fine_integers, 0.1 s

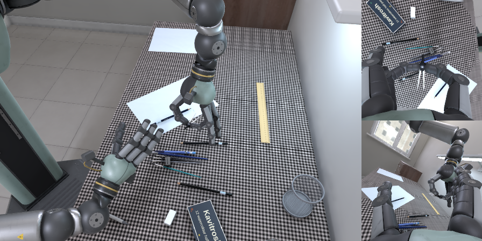R 490 197 212, -21 92 33, 84 0 55, 126, tips 0 -75 145, 23 74 147, 0 74 147, -23 74 147. L 581 308 177, 3 -41 -91, -98 -17 4, 7, tips 0 14 128, 23 -80 145, 0 -11 130, -23 -82 143. Camera 859 -85 758, -40 52 -76, 80 60 -1
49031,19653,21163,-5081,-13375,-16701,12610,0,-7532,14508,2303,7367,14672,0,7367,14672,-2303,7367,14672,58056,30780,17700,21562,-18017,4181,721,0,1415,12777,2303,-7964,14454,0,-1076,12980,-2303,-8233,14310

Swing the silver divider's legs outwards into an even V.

49063,19647,21140,-5091,-13375,-16698,12610,0,-7528,14510,2303,7360,14675,0,7360,14675,-2303,7360,14675,56617,30207,21326,19898,-18607,5453,0,0,569,12339,2303,-7875,14503,0,376,12121,-2303,-7847,14515
